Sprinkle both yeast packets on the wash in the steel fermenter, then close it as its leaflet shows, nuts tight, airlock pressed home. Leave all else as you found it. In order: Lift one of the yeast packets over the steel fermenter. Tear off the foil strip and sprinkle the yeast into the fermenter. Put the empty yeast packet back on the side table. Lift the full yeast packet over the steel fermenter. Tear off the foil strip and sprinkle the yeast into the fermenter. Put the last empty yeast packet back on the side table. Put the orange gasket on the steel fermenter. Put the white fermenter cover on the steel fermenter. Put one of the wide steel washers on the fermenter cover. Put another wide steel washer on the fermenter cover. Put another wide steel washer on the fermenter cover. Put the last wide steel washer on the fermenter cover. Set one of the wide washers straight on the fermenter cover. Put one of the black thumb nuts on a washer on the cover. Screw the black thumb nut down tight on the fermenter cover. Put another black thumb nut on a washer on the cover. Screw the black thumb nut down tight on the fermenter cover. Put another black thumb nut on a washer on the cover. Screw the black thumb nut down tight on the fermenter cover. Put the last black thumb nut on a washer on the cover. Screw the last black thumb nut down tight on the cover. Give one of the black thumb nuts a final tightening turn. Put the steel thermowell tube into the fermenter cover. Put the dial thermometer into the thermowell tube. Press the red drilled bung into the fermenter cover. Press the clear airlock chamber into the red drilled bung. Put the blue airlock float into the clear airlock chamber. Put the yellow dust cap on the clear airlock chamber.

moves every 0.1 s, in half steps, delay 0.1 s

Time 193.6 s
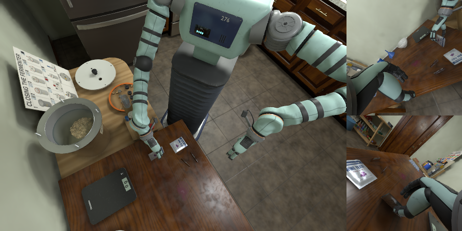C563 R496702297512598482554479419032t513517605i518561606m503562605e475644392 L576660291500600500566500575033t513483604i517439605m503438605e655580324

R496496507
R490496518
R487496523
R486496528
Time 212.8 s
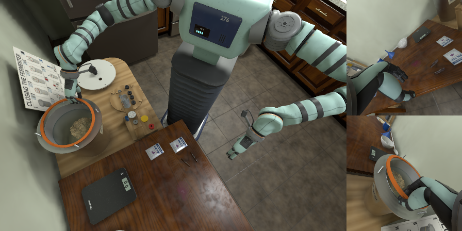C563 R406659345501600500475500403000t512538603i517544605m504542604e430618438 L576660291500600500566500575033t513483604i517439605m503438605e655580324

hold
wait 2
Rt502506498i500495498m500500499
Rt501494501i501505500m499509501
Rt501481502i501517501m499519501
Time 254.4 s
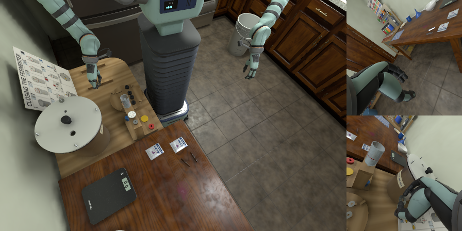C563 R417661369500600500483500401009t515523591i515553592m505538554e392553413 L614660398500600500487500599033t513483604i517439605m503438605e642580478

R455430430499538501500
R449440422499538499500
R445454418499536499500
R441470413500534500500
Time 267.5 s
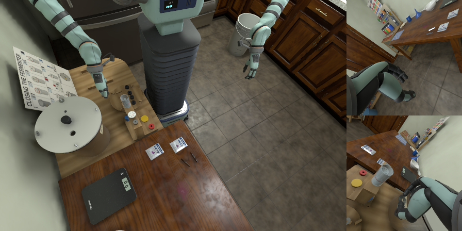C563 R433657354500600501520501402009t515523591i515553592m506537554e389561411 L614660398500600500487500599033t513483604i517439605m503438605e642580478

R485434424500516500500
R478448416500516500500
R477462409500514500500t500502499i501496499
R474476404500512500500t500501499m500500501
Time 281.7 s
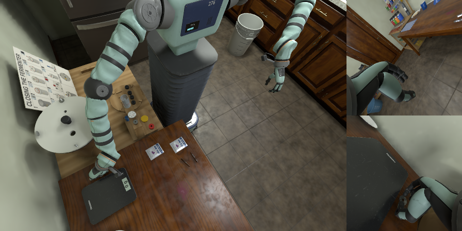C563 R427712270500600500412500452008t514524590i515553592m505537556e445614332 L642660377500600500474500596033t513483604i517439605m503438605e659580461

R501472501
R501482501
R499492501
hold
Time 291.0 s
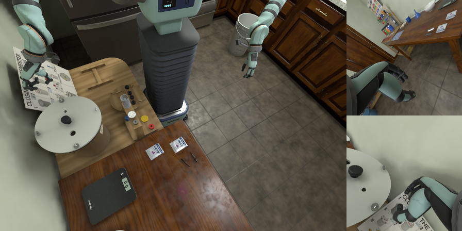C563 R379639348502600493429496430018t514518591i514560591m505537562e388551426 L612660399500600500487500599033t513483604i517439605m503438605e640580479

R577522540503470500500t500502499i500498499m500500499
R583526548503466500500t500499500i500500501m500500501
R585530549503466500500
R582534547503466500500i500501501
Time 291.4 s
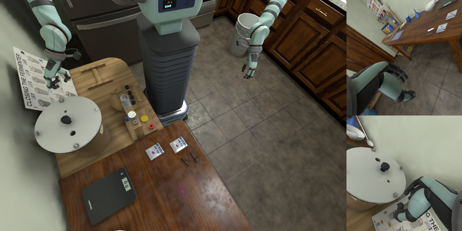C563 R395645356502600494446496416014t514520590i514558591m505537561e388550428 L612660399500600500487500599033t513483604i517439605m503438605e640580479

R576540541503464500500
R570548536501464501500
R565556532501466501500
R558562528503466500500
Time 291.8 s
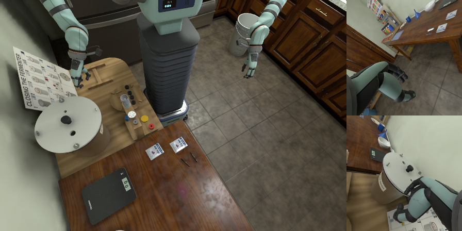C563 R414656366502600496473497404016t514519590i514559592m505537562e386556421 L612660399500600500487500599033t513483604i517439605m503438605e640580479

R551570524503464500500
R545576522501464501500
R541582518500466500500
R538586515500466500500
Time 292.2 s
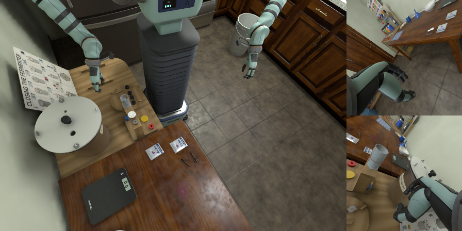C563 R425672370502600498500498400016t514519590i514559592m505537562e387568405 L612660399500600500487500599033t513483604i517439605m503438605e640580479

R536588514501464501500e523576429
R536588514501464501500e525578439
R535586512501466501500e525584458
R533584514501468501500e524580468
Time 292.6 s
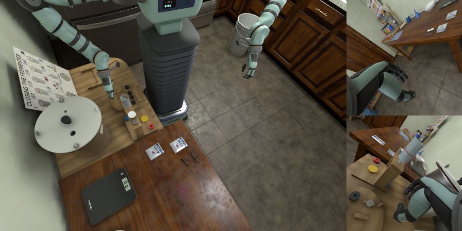C563 R433693373502600499526499404016t514519590i514559592m505537562e392586393 L612660399500600500487500599033t513483604i517439605m503438605e640580479

R532574512501470501500
R528564511499474501500
R519546509499482501500
R512528505500488500500
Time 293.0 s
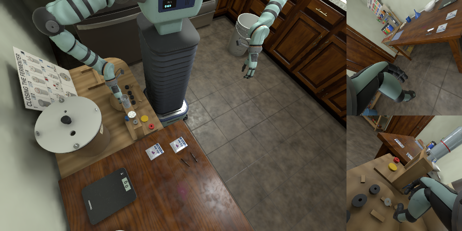C563 R439708375501600500545500411016t514519590i514559592m505537562e397598389 L612660399500600500487500599033t513483604i517439605m503438605e640580479

R506512503
R501502501500498500500
hold
hold
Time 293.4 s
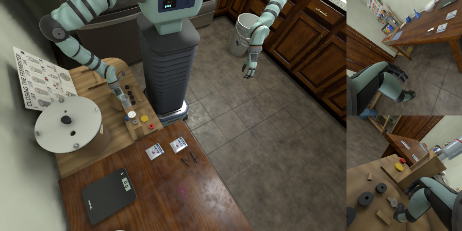C563 R441712376501600500550500413016t514519590i514559592m505537562e398602388 L612660399500600500487500599033t513483604i517439605m503438605e640580479

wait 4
R500512500
R501526496501500501500
R501532496e519530490
R501530499499500501500
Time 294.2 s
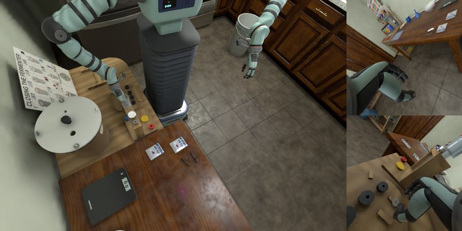C563 R441715375500600501550500413016t514519590i514559592m505537562e399604387 L612660399500600500487500599033t513483604i517439605m503438605e640580479

R500526500
R499522501
R500512503
hold
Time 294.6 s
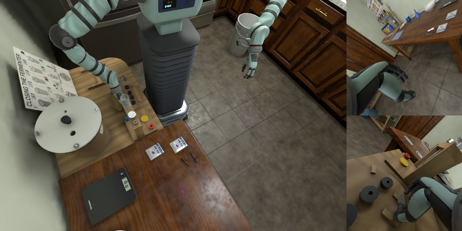C563 R441722375500600500550500413016t514519590i514559592m505537562e402610387 L612660399500600500487500599033t513483604i517439605m503438605e640580479

R500498500
hold
Rt500502501i500497500
Rt500505501i500495500
Ri500495500
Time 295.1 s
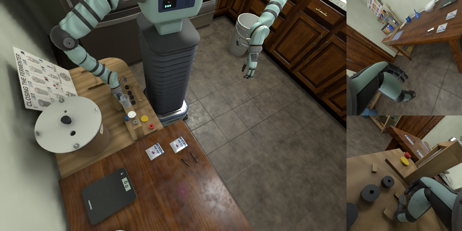C563 R441722375500600500550500413016t514519590i514559592m505537562e402611387 L612660399500600500487500599033t513483604i517439605m503438605e640580479

Ri501495500
Ri501495500
Ri500497500
Rt500500499i500498499
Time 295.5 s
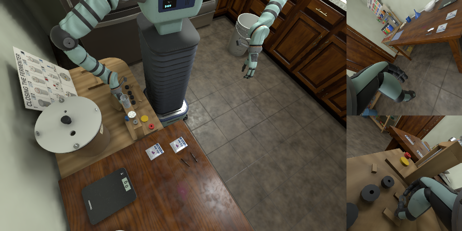C563 R441722375500600500550500413009t514523591i515553592m505537562e402611387 L612660399500600500487500599033t513483604i517439605m503438605e640580479

Rt500502498i500497498m500500497
R500496503
R499482501t501504499i501496499
R499464501t501503499i501496499m500500497
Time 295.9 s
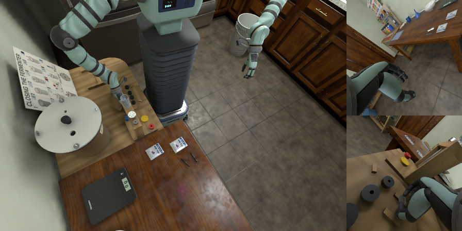C563 R441722375500600500550500413009t514523591i515553592m505537560e402610387 L612660399500600500487500599033t513483604i517439605m503438605e640580479

R496444499500504500500
R490428496500510500500
R481414491500518500500
R474406487500526500500
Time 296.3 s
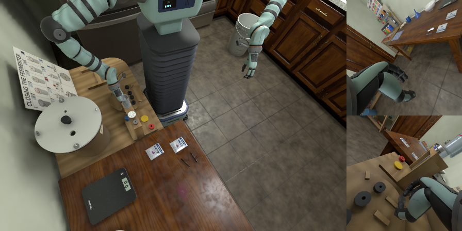C563 R440711374499600500547501412009t515523591i515553592m505537557e398601388 L612660399500600500487500599033t513483604i517439605m503438605e640580479

R471402487501530499500i500496498
R468400488499530499500t500504498m500500499
R468400488499528499500i501495498
R470402486500528500500m500501498
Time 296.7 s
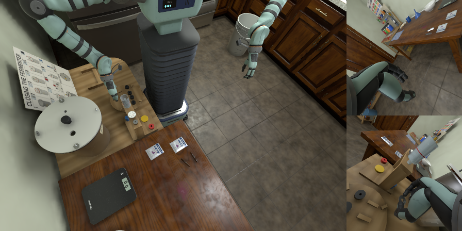C563 R434690371500600500527500404009t515523591i515553592m505537557e391582395 L612660399500600500487500599033t513483604i517439605m503438605e640580479

R470402486500530500500
R471402485500530500500
R473406476500532500500m500500499
R477414463500534500500e496462555
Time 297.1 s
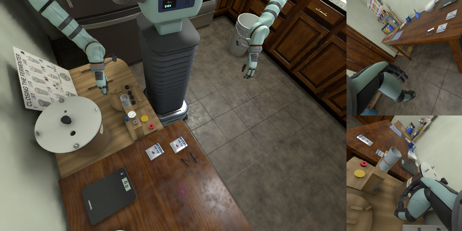C563 R426667367500600500503501400009t515523591i515553592m505538555e387562412 L612660399500600500487500599033t513483604i517439605m503438605e640580479

R486430447500534500500
R496448432500534500500
R504464418500534500500t500503499
R509476409500534500500t500502499i500496498m500500501
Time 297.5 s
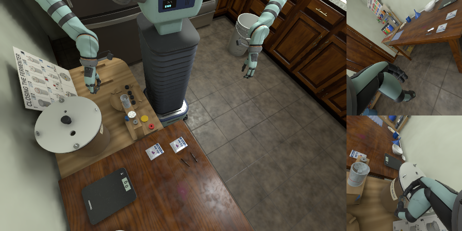C563 R424653354500600501477501403009t515523591i515553592m505537554e387561412 L612660399500600500487500599033t513483604i517439605m503438605e640580479

R511484416500530500500
R512488430499526499500t500503499m500500502
R509492451497518500500t500503498i501495497m500500501
R504492469499512501500i501496498
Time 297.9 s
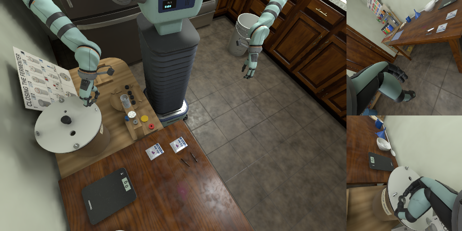C563 R426650338501600501458501409009t515523591i515553592m505537555e390565402 L612660399500600500487500599033t513483604i517439605m503438605e640580479

R502494486t500502498
hold
R499498501t499502499m500499501
hold
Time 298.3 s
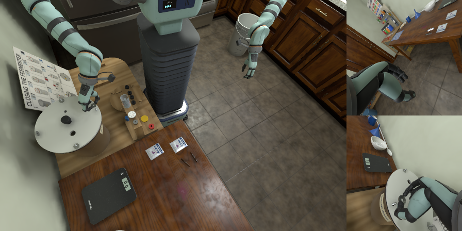C563 R427650333500600501453501411009t515523591i515553592m505537556e392567398 L612660399500600500487500599033t513483604i517439605m503438605e640580479

hold
hold
hold
R497510503
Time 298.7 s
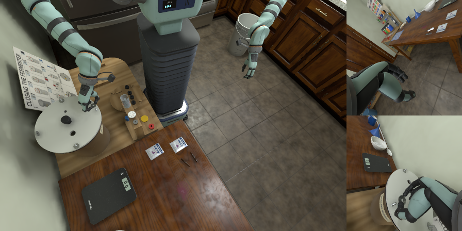C563 R427650333500600501454501411009t514523591i515553592m505536557e392567398 L612660399500600500487500599033t513483604i517439605m503438605e640580479

R495522503
R496524502
R499520501
R499516501
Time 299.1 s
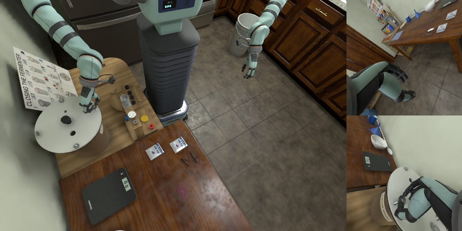C563 R426654333500600501454501411009t514523591i515553592m505536557e392568397 L612660399500600500487500599033t513483604i517439605m503438605e640580479

R499512501
R500508503
R500506503
hold
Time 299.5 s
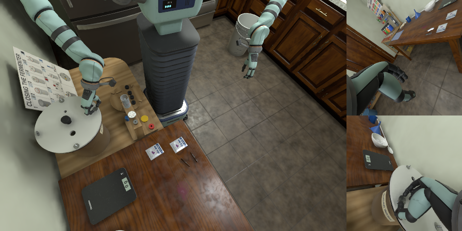C563 R426657333500600501454501411009t514523591i515553592m505536557e393570395 L612660399500600500487500599033t513483604i517439605m503438605e640580479

hold
hold
R500502503
R500506503
R499508501
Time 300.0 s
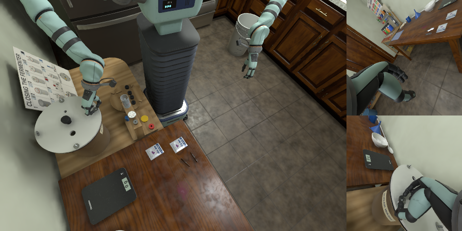C563 R426659333500600501454501411009t514523591i515553592m505536557e393570395 L612660399500600500487500599033t513483604i517439605m503438605e640580479

R499506501
R500502503
R500500503
hold
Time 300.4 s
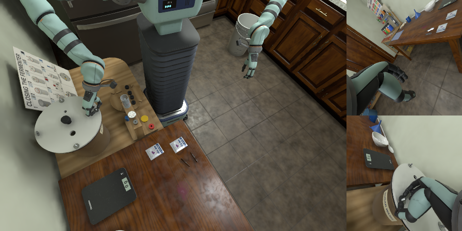C563 R426660333500600501454501411009t514523591i515553592m505536557e393571394 L612660399500600500487500599033t513483604i517439605m503438605e640580479

hold
R499494501t500502499i500497499
Rt500501500i500499500
R500494503t500499500i500501500
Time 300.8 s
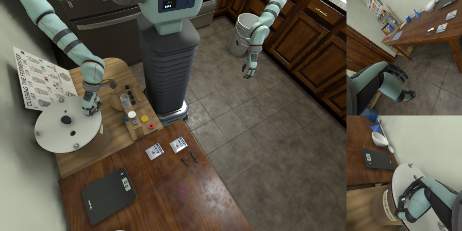C563 R426660333500600501454501411009t514523591i515553592m505536557e393571394 L612660399500600500487500599033t513483604i517439605m503438605e640580479

R500492503t500498500i500502500
R500480503t500497500i500503500
R497468500t499493500i499508500m500500503
R481460497500494500500t499495499i499508499m500500504
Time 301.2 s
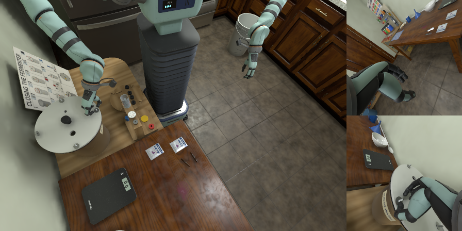C563 R426657333500600501454501411014t514520591i515556592m505536557e392569396 L612660399500600500487500599033t513483604i517439605m503438605e640580479

R463456491500488500500m500500504
R438460485499480499500m500500503
R420466479499472499500
R411470474500470500500
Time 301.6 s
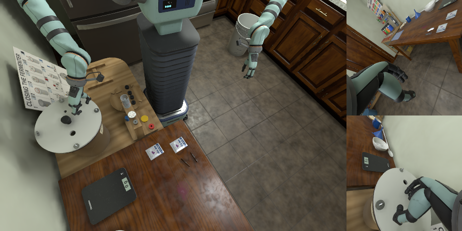C563 R416650330500600501464501407020t513516590i514562591m505536562e390565402 L612660399500600500487500599033t513483604i517439605m503438605e640580479

R410476465500474500500i500499500
R413484457499480501500
R417492449499484501500
R422502443499488501500
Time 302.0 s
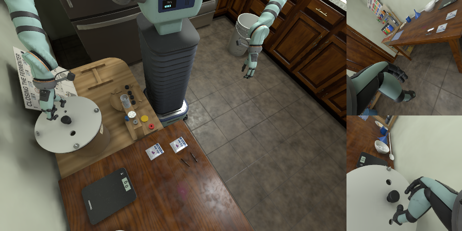C563 R394646320501600501483501402020t513517590i514561591m505536562e389564405 L612660399500600500487500599033t513483604i517439605m503438605e640580479

R430508440
R439510445499498501500e520532448
R449510455499498501500
R464506468
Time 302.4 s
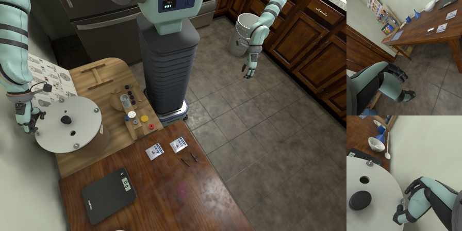C563 R382648308501600500485500401020t513517590i514561591m505536562e391569397 L612660399500600500487500599033t513483604i517439605m503438605e640580479

R476506481
R491502492
hold
hold
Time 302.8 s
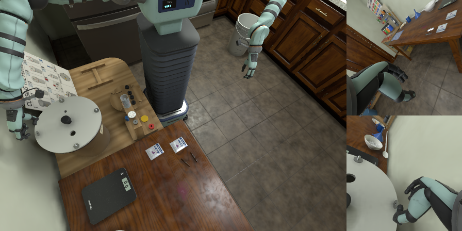C563 R377649304500600500486500401020t513517590i514561591m505536562e394574392 L612660399500600500487500599033t513483604i517439605m503438605e640580479

R500496503
R500496503
hold
hold
R493504510500498500500
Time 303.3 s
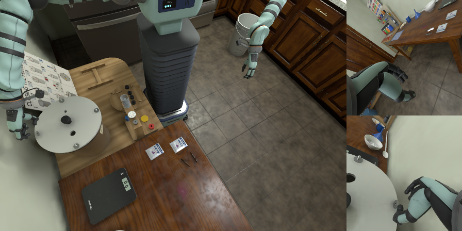C563 R377649304500600500486500401020t513517590i514561591m505536562e394574392 L612660399500600500487500599033t513483604i517439605m503438605e640580479

R485512519
R481516521
R483518519
R491518513
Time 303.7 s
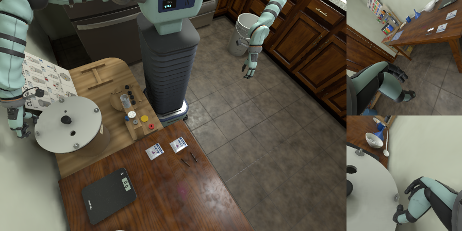C563 R374653307500600500487500401020t513517590i514561591m505536562e393575393 L612660399500600500487500599033t513483604i517439605m503438605e640580479

R497518506
R504510504
R509502505
R510496507
